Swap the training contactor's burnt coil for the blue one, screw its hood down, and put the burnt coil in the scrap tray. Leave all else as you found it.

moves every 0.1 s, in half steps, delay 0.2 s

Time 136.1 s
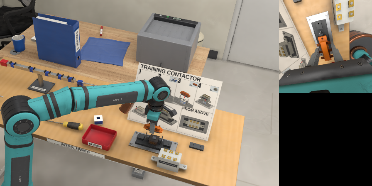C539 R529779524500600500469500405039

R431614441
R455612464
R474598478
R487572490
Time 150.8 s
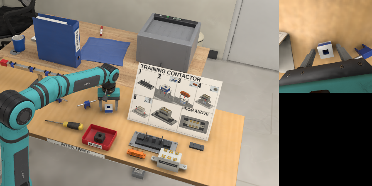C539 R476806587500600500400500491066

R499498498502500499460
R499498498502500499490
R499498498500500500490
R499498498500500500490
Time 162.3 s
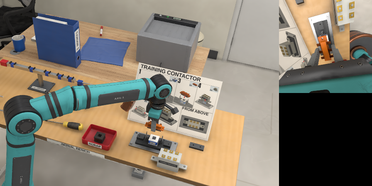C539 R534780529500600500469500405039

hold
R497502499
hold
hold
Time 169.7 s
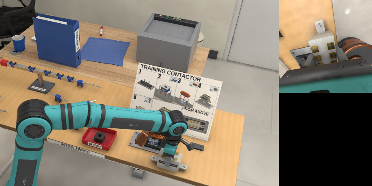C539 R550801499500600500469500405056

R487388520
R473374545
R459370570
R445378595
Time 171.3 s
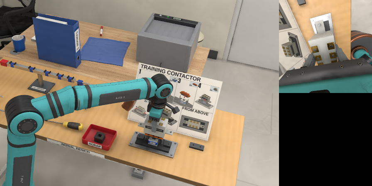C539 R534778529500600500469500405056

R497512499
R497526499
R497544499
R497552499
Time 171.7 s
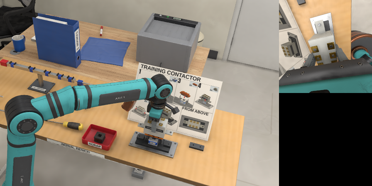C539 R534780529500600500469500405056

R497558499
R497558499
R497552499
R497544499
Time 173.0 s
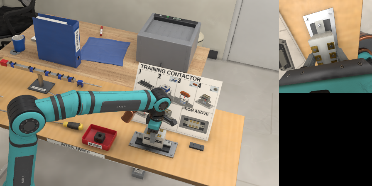C539 R534796529500600500469500405056

R497498499
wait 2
R497476499
R497454499
R496418500
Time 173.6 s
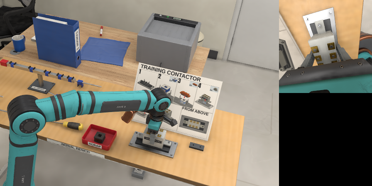C539 R534796529500600500469500405067

R487396501
R456396509499498498500
R417414518499496498487
R376452528
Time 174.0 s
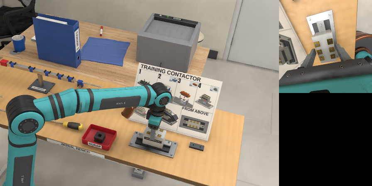C539 R534785530500600500469500405067

R350484534500496500500
R338508536500496500500
R332518539501496502500
R331522539501496502500
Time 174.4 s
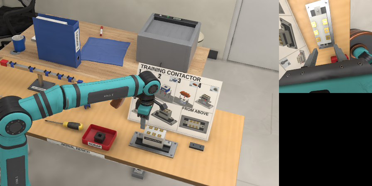C539 R516777534501600500471500404054

R331522539501496502500
R331522539503496501500
R331522539503496501500
R331522539501496502500
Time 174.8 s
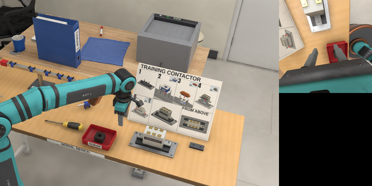C539 R490781540501600499473500404054

R332522539501494502500
R340522536
R352520533
R372516529501496502500
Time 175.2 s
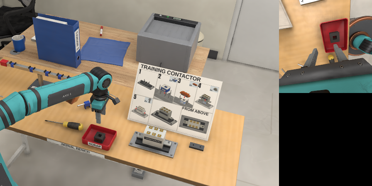C539 R464784547501600499475500403054

R394514525
R423510518
R446506511
R470502506
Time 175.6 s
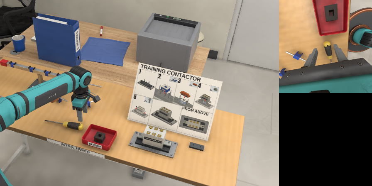C539 R444787551501600499476500403054

R484500502
hold
hold
hold
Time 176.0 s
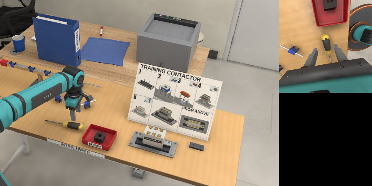C539 R439788553500600500477500403054

hold
hold
hold
R501498497
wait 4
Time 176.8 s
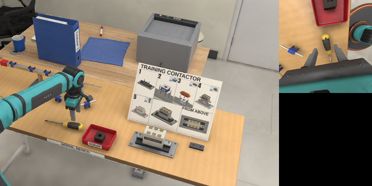C539 R439788553500600500477500403054

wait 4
R499508498504500509500
R497520499506500521500
R497538497510502541500
R496550495513502555500
R498556494515504561500
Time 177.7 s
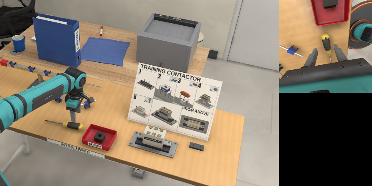C539 R439791553491600502477500403054

R499554496515504561500
R499554496513502549500
R499552496510502537500
R499546496506500521500
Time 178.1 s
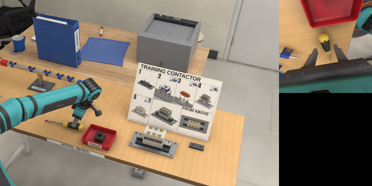C539 R439800552460591510475500403054

R497536497
R497522499501500504500
hold
hold
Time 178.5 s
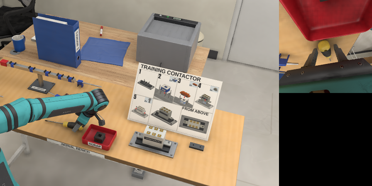C539 R439806552452587513475500403054

hold
hold
R499498498500500500460
R499498498500500500460
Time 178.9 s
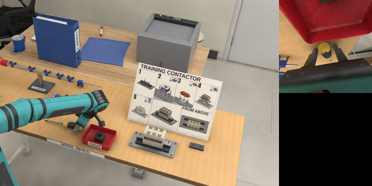C539 R439807552452587513475500403054

R499498498500500500460
hold
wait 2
R501470502497498488500
R503442503495498476500
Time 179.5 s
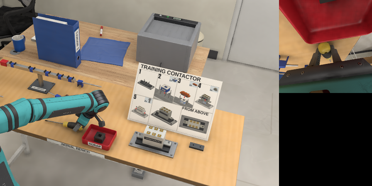C539 R439807552452587513475500403032

R512414504491496461500
R524400501488494449500
R533398502487492441500
R535400501487492436500
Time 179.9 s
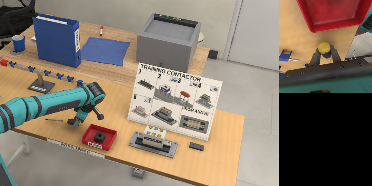C539 R440797552467594508477500403032

R530404501487492436500
R524410501487492436500
R517414500489490435500
R509420501489490434500
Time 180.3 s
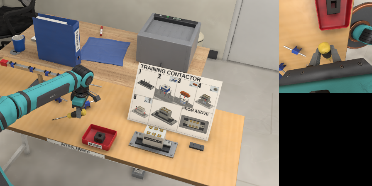C539 R446782553500600500481500402032

R503426501490490433500
R496432500491492435500
R491442499493492434500
R486448497493492434500
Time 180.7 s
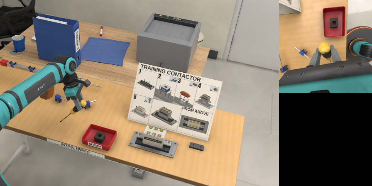C539 R447771553536593495486500401032

R481456495493490434500
R478464494494490436500
R472474494496490435500
R467488494496490437500
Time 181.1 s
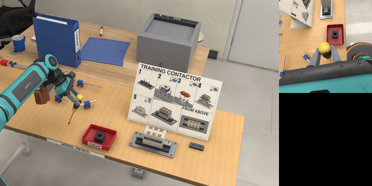C539 R444764552567574494491500400032

R461504494497492445500
R458518497499494455500
R467524498500496472500
R480526497
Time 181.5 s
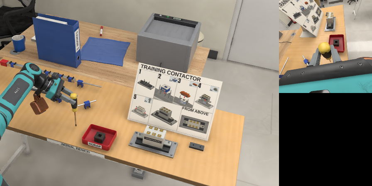C539 R439763552587550496495500400032

R492518497
R497510497499500498500
hold
hold
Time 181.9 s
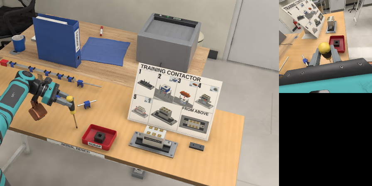C539 R436766552590544497496501400032

hold
R501506497500500511508
R497506499500500517500
R493508499500500528500
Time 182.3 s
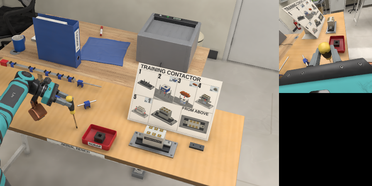C539 R436766552590544497496500400033

R491508499501500534508
R488510498500500539500
R487508499501500540500
R484510498501500545500
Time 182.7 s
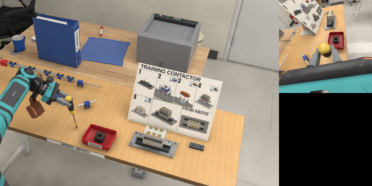C539 R435767552582557497496500400033

R484510498501500547500
R484510498502500549500
R483508500502500549500
R483508500501500547500
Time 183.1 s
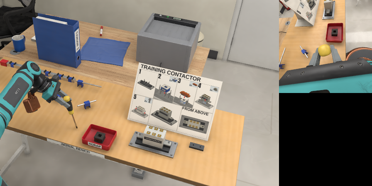C539 R433769552567575498496500400033

R483506500501500545500
R485506500500500543500
R487506499500500539500
R488504498501500534508
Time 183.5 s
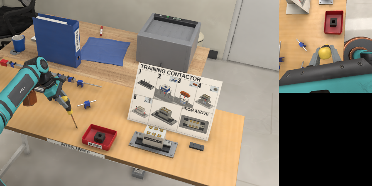C539 R430770552546589498496500400032

R488504498502500527500
R493502499501500519500
hold
hold
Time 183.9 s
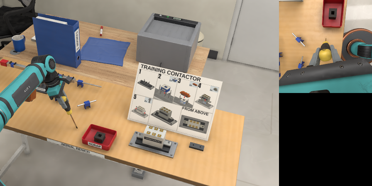C539 R429771552532595499497500400032

hold
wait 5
R499480498501500502490
R499456498
R507418495501500504500
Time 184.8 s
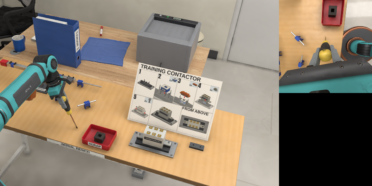C539 R428771552530595499496500400032

R519394493500498504500
R552388486500496506500
R588398478499494509500
R622424471499494509500
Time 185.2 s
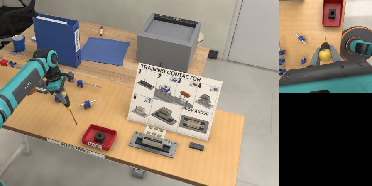C539 R430759552527596499497500400031

R643448465501496508500
R657466461500496506500
R666474458500496506500
R669476459499496507500
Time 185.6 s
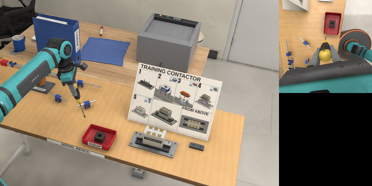C539 R448748548522598500500500400031

R671476458499496507500
R671476458499496507500
R671476458499494507500
R672478455499494507500
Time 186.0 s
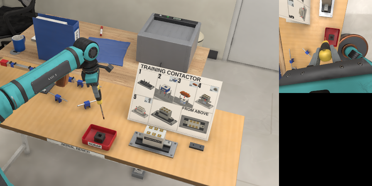C539 R474744542517599501503501400031

R671478458499496507500
R671478458499496507500
R671478458499496507500
R671478458499494507500
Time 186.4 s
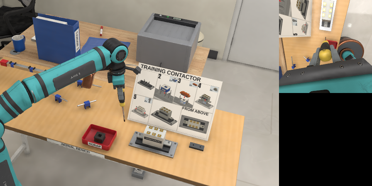C539 R500740536512599501506501400031

R669480459499494507500
R669484459499494507500
R665494460499496507500
R641526465497496508500
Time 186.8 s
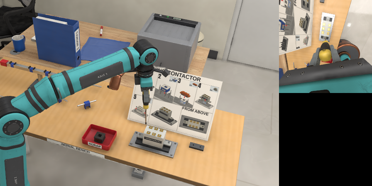C539 R527737530507600501509501400031

R610560473497496508500
R566580482499496507500
R532584489500496504500
R510568494
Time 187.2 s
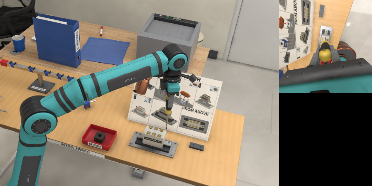C539 R549742525502600500512500401031

R502550499
R500528500
R498514501
hold
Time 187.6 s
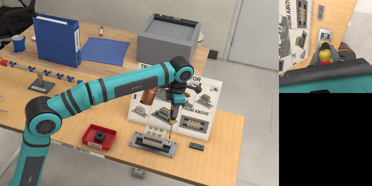C539 R552753524500600500513500401031

hold
hold
hold
hold
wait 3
